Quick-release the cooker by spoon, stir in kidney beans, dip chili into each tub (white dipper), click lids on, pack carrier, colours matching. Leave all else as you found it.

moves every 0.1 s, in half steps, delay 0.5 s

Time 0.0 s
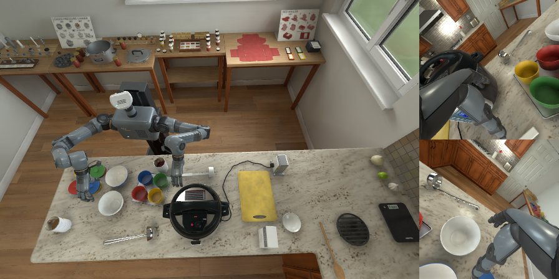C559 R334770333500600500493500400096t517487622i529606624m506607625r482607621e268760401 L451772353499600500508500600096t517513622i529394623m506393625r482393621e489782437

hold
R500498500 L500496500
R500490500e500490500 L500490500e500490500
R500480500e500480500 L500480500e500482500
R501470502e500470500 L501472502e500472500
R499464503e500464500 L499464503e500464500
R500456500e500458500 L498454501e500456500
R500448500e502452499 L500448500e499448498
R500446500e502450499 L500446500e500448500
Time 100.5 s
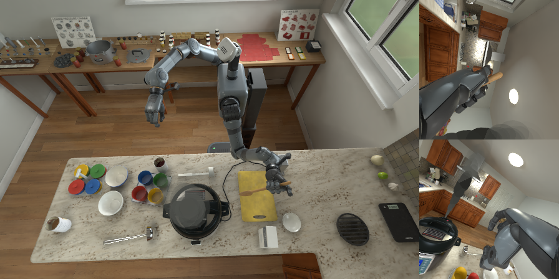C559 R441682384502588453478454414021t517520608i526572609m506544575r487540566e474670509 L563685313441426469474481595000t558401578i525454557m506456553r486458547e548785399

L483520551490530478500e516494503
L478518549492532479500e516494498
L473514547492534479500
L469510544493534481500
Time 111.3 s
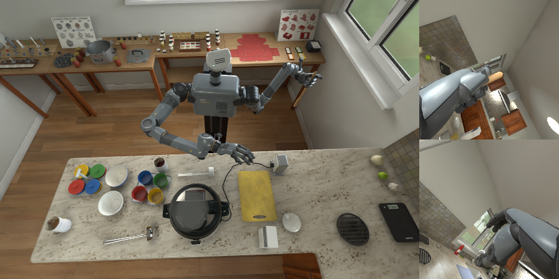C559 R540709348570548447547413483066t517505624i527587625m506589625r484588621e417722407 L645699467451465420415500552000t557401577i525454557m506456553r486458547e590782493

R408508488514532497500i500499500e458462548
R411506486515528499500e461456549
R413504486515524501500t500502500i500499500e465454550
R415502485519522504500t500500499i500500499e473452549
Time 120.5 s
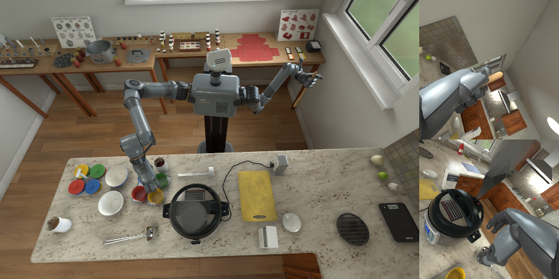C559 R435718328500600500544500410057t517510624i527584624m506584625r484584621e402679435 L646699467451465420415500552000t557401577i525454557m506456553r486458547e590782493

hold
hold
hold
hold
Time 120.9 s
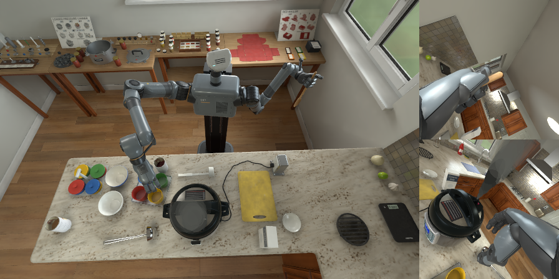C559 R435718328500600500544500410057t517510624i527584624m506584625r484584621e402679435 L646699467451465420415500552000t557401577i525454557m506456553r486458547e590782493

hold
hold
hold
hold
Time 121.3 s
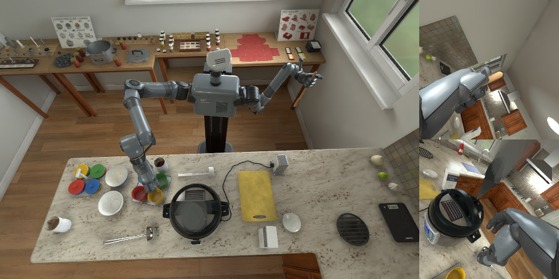C559 R435718328500600500544500410057t517510624i527584624m506584625r484584621e402679435 L646699467451465420415500552000t557401577i525454557m506456553r486458547e590782493

hold
hold
hold
hold
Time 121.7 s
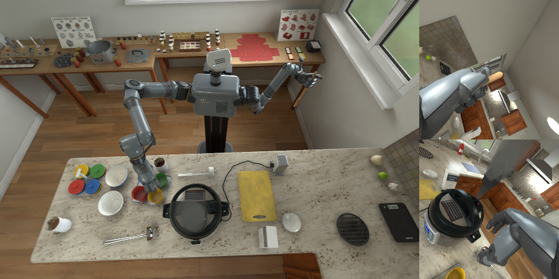C559 R435718328500600500544500410057t517510624i527584624m506584625r484584621e402679435 L646699467451465420415500552000t557401577i525454557m506456553r486458547e590782493

hold
hold
hold
hold
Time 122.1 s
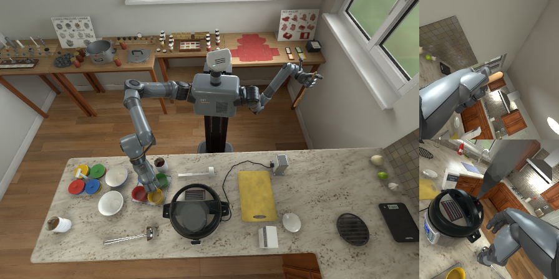C559 R435718328500600500544500410057t517510624i527584624m506584625r484584621e402679435 L646699467451465420415500552000t557401577i525454557m506456553r486458547e590782493

hold
hold
hold
hold
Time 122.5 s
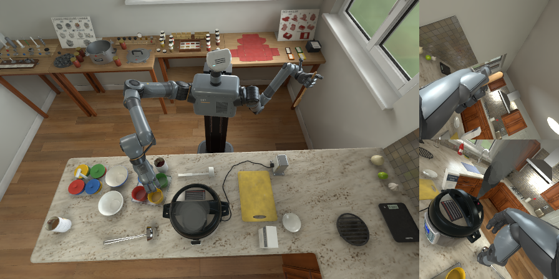C559 R435718328500600500544500410057t517510624i527584624m506584625r484584621e402679435 L646699467451465420415500552000t557401577i525454557m506456553r486458547e590782493

hold
hold
hold
hold
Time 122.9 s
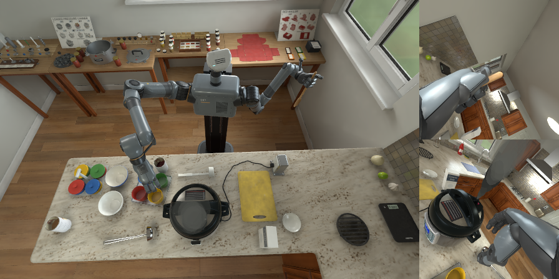C559 R435718328500600500544500410057t517510624i527584624m506584625r484584621e402679435 L646699467451465420415500552000t557401577i525454557m506456553r486458547e590782493

hold
hold
hold
hold
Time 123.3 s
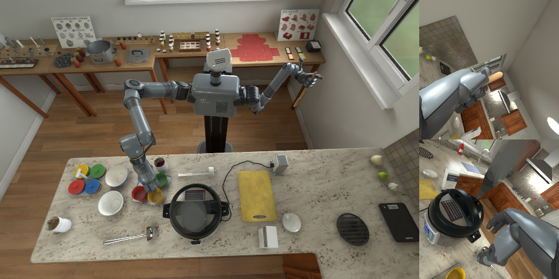C559 R435718328500600500544500410057t517510624i527584624m506584625r484584621e402679435 L646699467451465420415500552000t557401577i525454557m506456553r486458547e590782493

hold
hold
hold
hold
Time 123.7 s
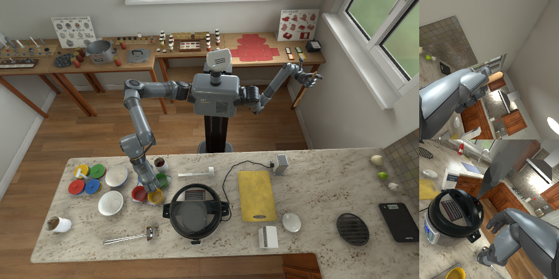C559 R435718328500600500544500410057t517510624i527584624m506584625r484584621e402679435 L646699467451465420415500552000t557401577i525454557m506456553r486458547e590782493

hold
hold
hold
hold
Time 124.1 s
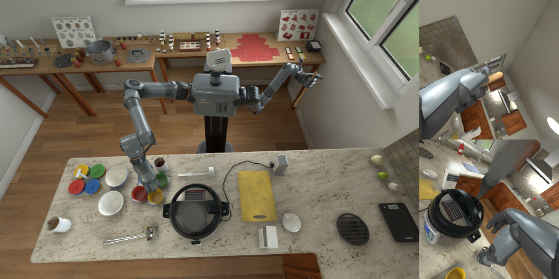C559 R435718328500600500544500410057t517510624i527584624m506584625r484584621e402679435 L646699467451465420415500552000t557401577i525454557m506456553r486458547e590782493

hold
hold
hold
hold
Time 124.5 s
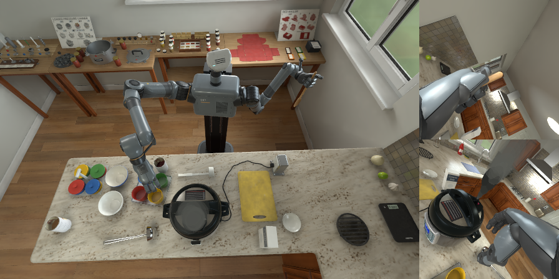C559 R435718328500600500544500410057t517510624i527584624m506584625r484584621e402679435 L646699467451465420415500552000t557401577i525454557m506456553r486458547e590782493

hold
hold
hold
hold
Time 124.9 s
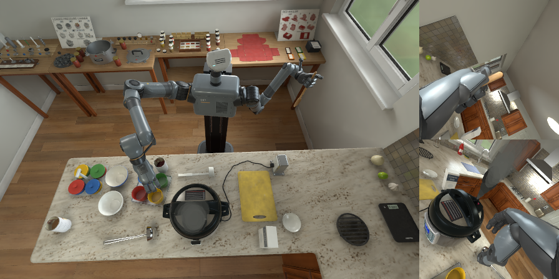C559 R435718328500600500544500410057t517510624i527584624m506584625r484584621e402679435 L646699467451465420415500552000t557401577i525454557m506456553r486458547e590782493

hold
hold
hold
hold
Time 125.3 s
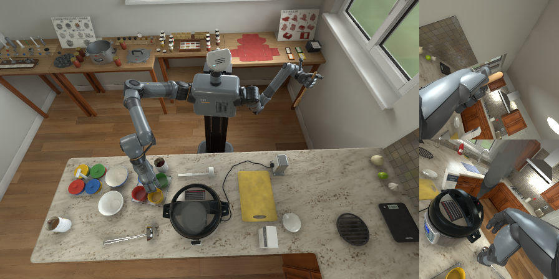C559 R435718328500600500544500410057t517510624i527584624m506584625r484584621e402679435 L646699467451465420415500552000t557401577i525454557m506456553r486458547e590782493

hold
hold
hold
hold
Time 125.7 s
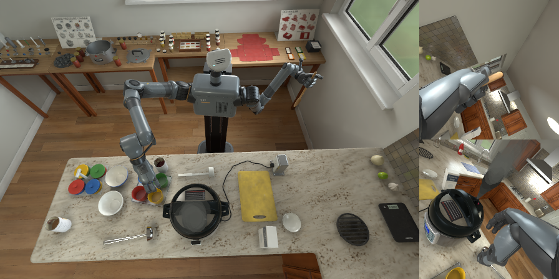C559 R435718328500600500544500410057t517510624i527584624m506584625r484584621e402679435 L646699467451465420415500552000t557401577i525454557m506456553r486458547e590782493

hold
hold
hold
hold
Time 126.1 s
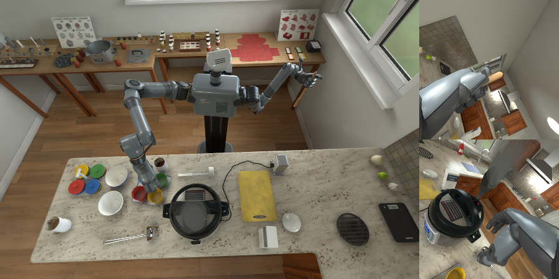C559 R435718328500600500544500410057t517510624i527584624m506584625r484584621e402679435 L646699467451465420415500552000t557401577i525454557m506456553r486458547e590782493

hold
hold
hold
hold
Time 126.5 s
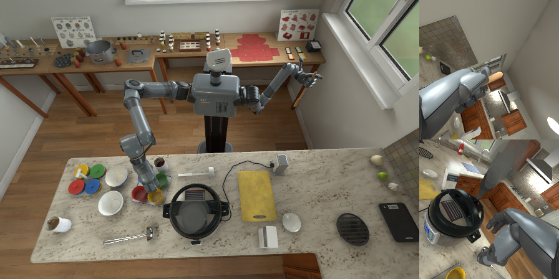C559 R435718328500600500544500410057t517510624i527584624m506584625r484584621e402679435 L646699467451465420415500552000t557401577i525454557m506456553r486458547e590782493

hold
hold
hold
hold
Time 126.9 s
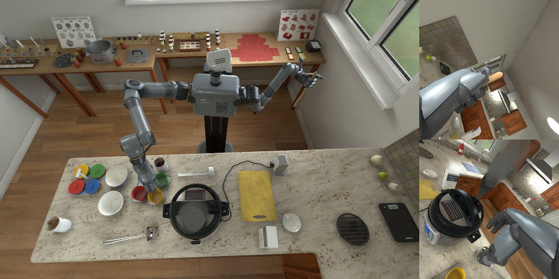C559 R435718328500600500544500410057t517510624i527584624m506584625r484584621e402679435 L646699467451465420415500552000t557401577i525454557m506456553r486458547e590782493

hold
hold
hold
hold
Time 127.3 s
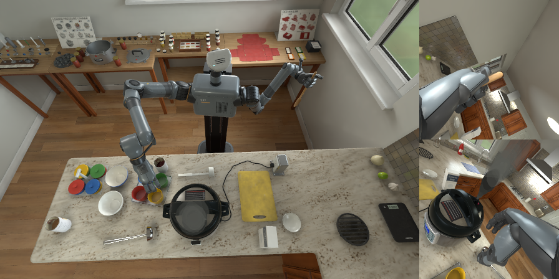C559 R435718328500600500544500410057t517510624i527584624m506584625r484584621e402679435 L646699467451465420415500552000t557401577i525454557m506456553r486458547e590782493

hold
hold
hold
hold
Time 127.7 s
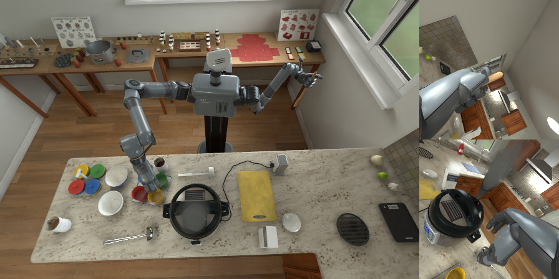C559 R435718328500600500544500410057t517510624i527584624m506584625r484584621e402679435 L646699467451465420415500552000t557401577i525454557m506456553r486458547e590782493

hold
hold
hold
hold
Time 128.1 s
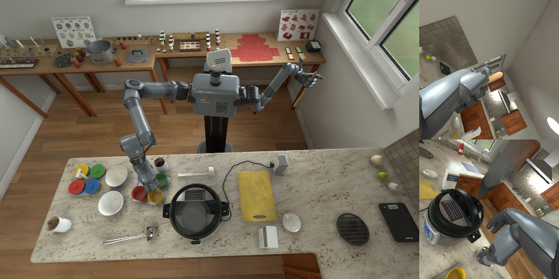C559 R435718328500600500544500410057t517510624i527584624m506584625r484584621e402679435 L646699467451465420415500552000t557401577i525454557m506456553r486458547e590782493

hold
hold
hold
hold
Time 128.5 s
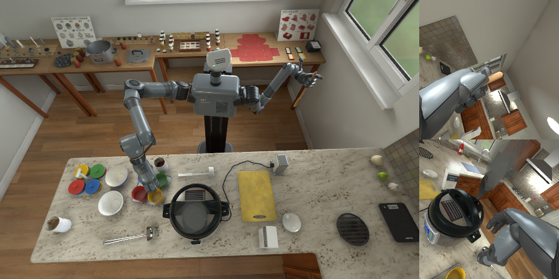C559 R435718328500600500544500410057t517510624i527584624m506584625r484584621e402679435 L646699467451465420415500552000t557401577i525454557m506456553r486458547e590782493

hold
hold
hold
hold
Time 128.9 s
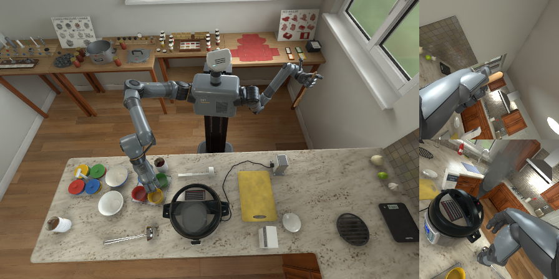C559 R435718328500600500544500410057t517510624i527584624m506584625r484584621e402679435 L646699467451465420415500552000t557401577i525454557m506456553r486458547e590782493

hold
hold
hold
hold
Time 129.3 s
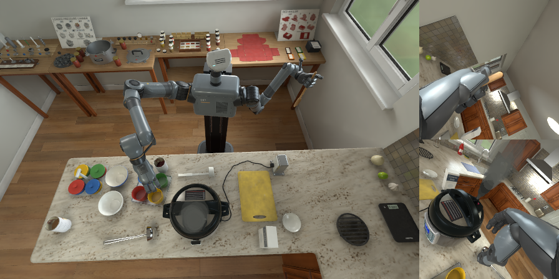C559 R435718328500600500544500410057t517510624i527584624m506584625r484584621e402679435 L646699467451465420415500552000t557401577i525454557m506456553r486458547e590782493

hold
hold
hold
hold
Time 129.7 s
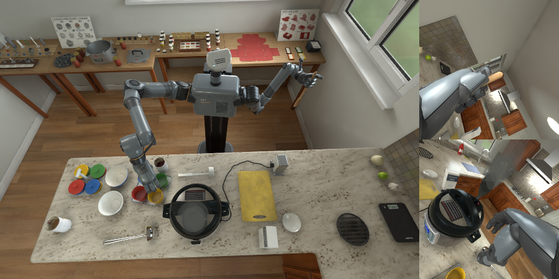C559 R435718328500600500544500410057t517510624i527584624m506584625r484584621e402679435 L646699467451465420415500552000t557401577i525454557m506456553r486458547e590782493

hold
hold
hold
hold
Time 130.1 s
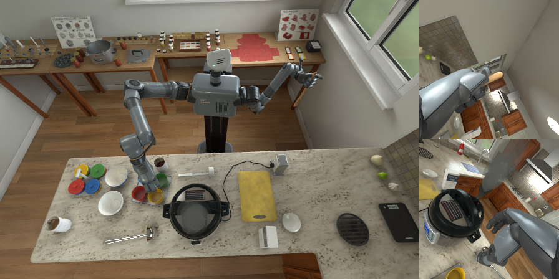C559 R435718328500600500544500410057t517510624i527584624m506584625r484584621e402679435 L646699467451465420415500552000t557401577i525454557m506456553r486458547e590782493

hold
hold
hold
hold
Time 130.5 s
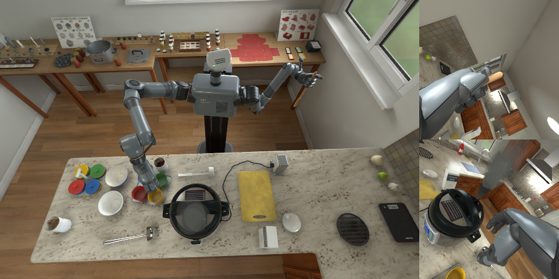C559 R435718328500600500544500410057t517510624i527584624m506584625r484584621e402679435 L646699467451465420415500552000t557401577i525454557m506456553r486458547e590782493

hold
hold
hold
hold
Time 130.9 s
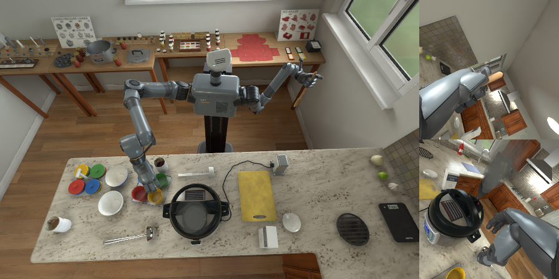C559 R435718328500600500544500410057t517510624i527584624m506584625r484584621e402679435 L646699467451465420415500552000t557401577i525454557m506456553r486458547e590782493

hold
hold
hold
hold
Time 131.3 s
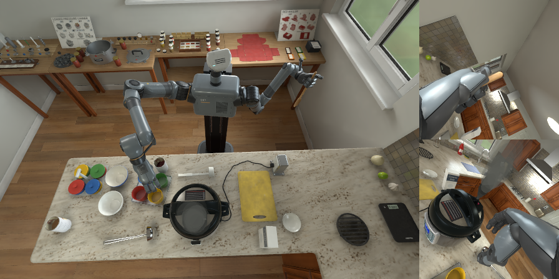C559 R435718328500600500544500410057t517510624i527584624m506584625r484584621e402679435 L646699467451465420415500552000t557401577i525454557m506456553r486458547e590782493

hold
hold
hold
hold
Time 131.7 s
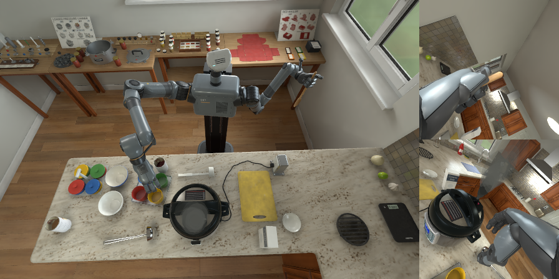C559 R435718328500600500544500410057t517510624i527584624m506584625r484584621e402679435 L646699467451465420415500552000t557401577i525454557m506456553r486458547e590782493

hold
hold
hold
hold
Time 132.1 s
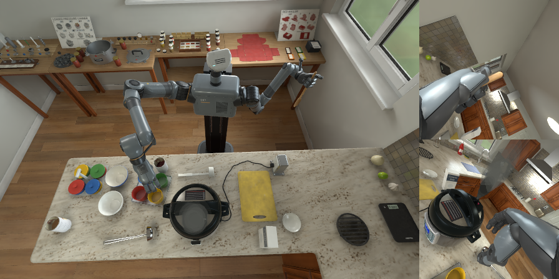C559 R435718328500600500544500410057t517510624i527584624m506584625r484584621e402679435 L646699467451465420415500552000t557401577i525454557m506456553r486458547e590782493

hold
hold
hold
hold
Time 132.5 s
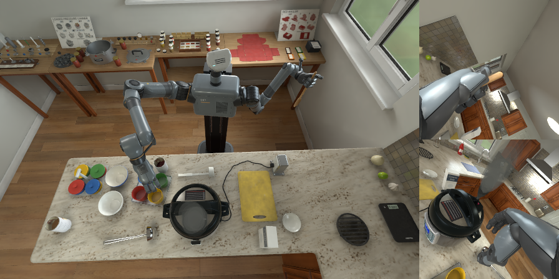C559 R435718328500600500544500410057t517510624i527584624m506584625r484584621e402679435 L646699467451465420415500552000t557401577i525454557m506456553r486458547e590782493

hold
hold
hold
hold
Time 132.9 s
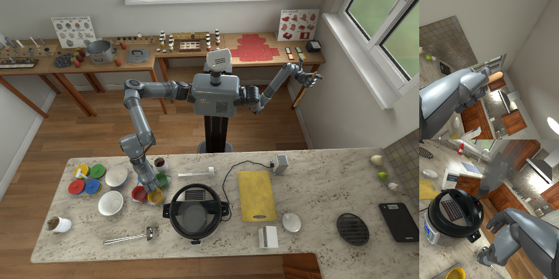C559 R435718328500600500544500410057t517510624i527584624m506584625r484584621e402679435 L646699467451465420415500552000t557401577i525454557m506456553r486458547e590782493

hold
hold
hold
hold
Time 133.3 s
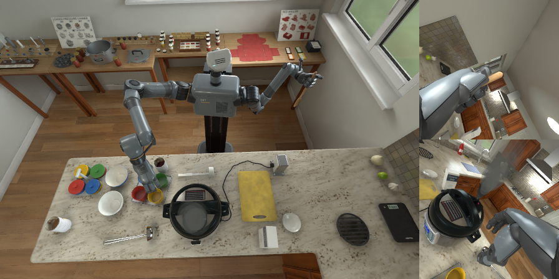C559 R435718328500600500544500410057t517510624i527584624m506584625r484584621e402679435 L646699467451465420415500552000t557401577i525454557m506456553r486458547e590782493

hold
hold
hold
hold
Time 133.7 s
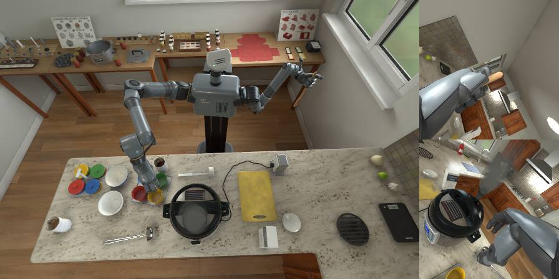C559 R435718328500600500544500410057t517510624i527584624m506584625r484584621e402679435 L646699467451465420415500552000t557401577i525454557m506456553r486458547e590782493

hold
hold
hold
hold
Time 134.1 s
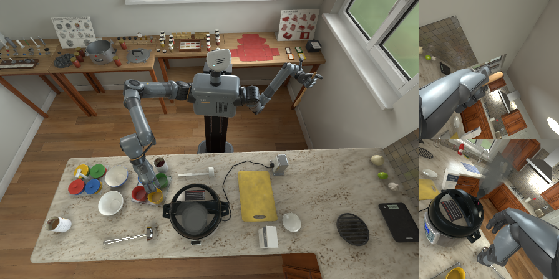C559 R435718328500600500544500410057t517510624i527584624m506584625r484584621e402679435 L646699467451465420415500552000t557401577i525454557m506456553r486458547e590782493

hold
hold
hold
hold
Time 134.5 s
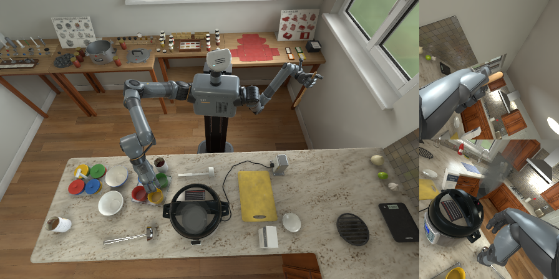C559 R435718328500600500544500410057t517510624i527584624m506584625r484584621e402679435 L646699467451465420415500552000t557401577i525454557m506456553r486458547e590782493

hold
hold
hold
hold
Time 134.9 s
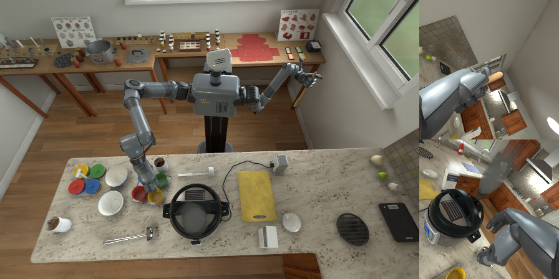C559 R435718328500600500544500410057t517510624i527584624m506584625r484584621e402679435 L646699467451465420415500552000t557401577i525454557m506456553r486458547e590782493

hold
hold
hold
hold
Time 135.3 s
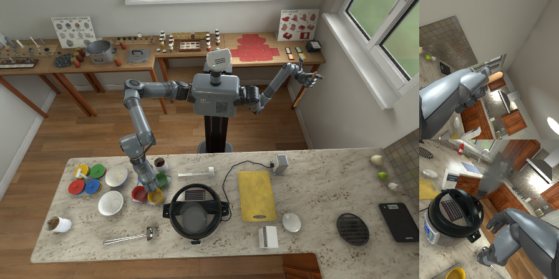C559 R435718328500600500544500410057t517510624i527584624m506584625r484584621e402679435 L646699467451465420415500552000t557401577i525454557m506456553r486458547e590782493

hold
hold
hold
hold
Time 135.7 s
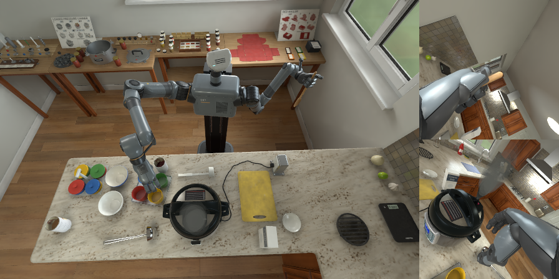C559 R435718328500600500544500410057t517510624i527584624m506584625r484584621e402679435 L646699467451465420415500552000t557401577i525454557m506456553r486458547e590782493

hold
hold
hold
hold
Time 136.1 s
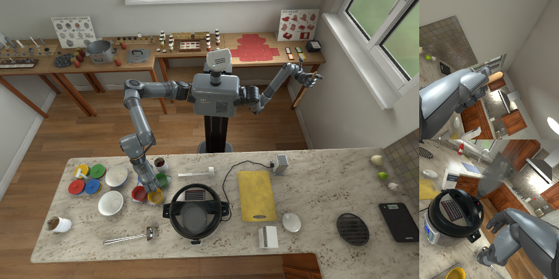C559 R435718328500600500544500410057t517510624i527584624m506584625r484584621e402679435 L646699467451465420415500552000t557401577i525454557m506456553r486458547e590782493

hold
hold
hold
hold
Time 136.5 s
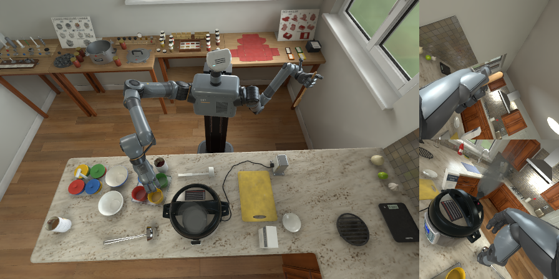C559 R435718328500600500544500410057t517510624i527584624m506584625r484584621e402679435 L646699467451465420415500552000t557401577i525454557m506456553r486458547e590782493

hold
hold
hold
hold
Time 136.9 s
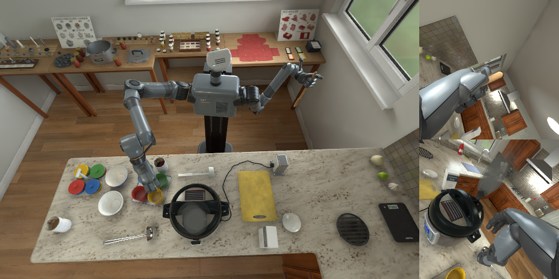C559 R435718328500600500544500410057t517510624i527584624m506584625r484584621e402679435 L646699467451465420415500552000t557401577i525454557m506456553r486458547e590782493

hold
hold
hold
hold
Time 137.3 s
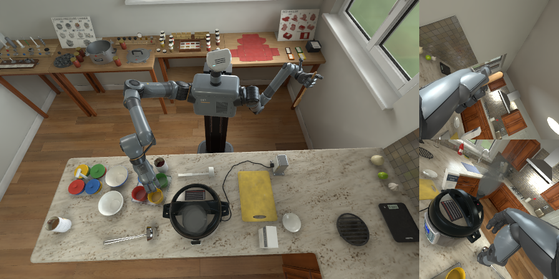C559 R435718328500600500544500410057t517510624i527584624m506584625r484584621e402679435 L646699467451465420415500552000t557401577i525454557m506456553r486458547e590782493

hold
hold
hold
hold
